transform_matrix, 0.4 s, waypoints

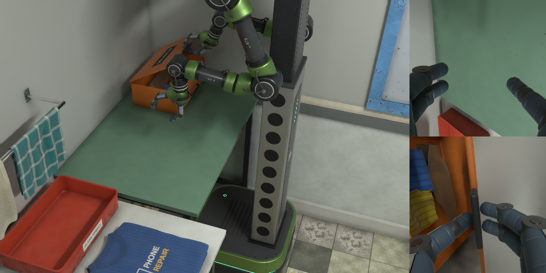R 379 -200 264, 87 0 -50, 50 0 87, 8, tips 0 -13 144, 12 11 146, -12 12 145. L 318 229 192, 56 0 -83, -83 0 -56, 70, tips 0 44 146, 12 -43 147, -12 -43 147. Base. Camera -427 1826 1401, 27 -75 -60, -94 -34 1
right matrix: 0.005 0.499 0.867 0.379 1.000 -0.004 -0.003 -0.200 0.002 0.867 -0.499 0.264; gripper: 0.008; thumb: 0.000 -0.013 0.144; index: 0.012 0.011 0.146; middle: -0.012 0.012 0.145
left matrix: 0.000 -0.829 0.560 0.318 -1.000 0.001 0.002 0.229 -0.002 -0.560 -0.829 0.192; gripper: 0.070; thumb: 0.000 0.044 0.146; index: 0.012 -0.043 0.147; middle: -0.012 -0.043 0.147
base: 0.000 0.000 0.000

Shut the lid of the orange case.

right matrix: 0.005 0.489 0.872 0.362 1.000 -0.007 -0.001 -0.199 0.006 0.872 -0.490 0.234; gripper: 0.005; thumb: 0.000 -0.012 0.143
left matrix: 0.000 -0.829 0.559 0.318 -1.000 0.001 0.002 0.229 -0.002 -0.559 -0.829 0.192
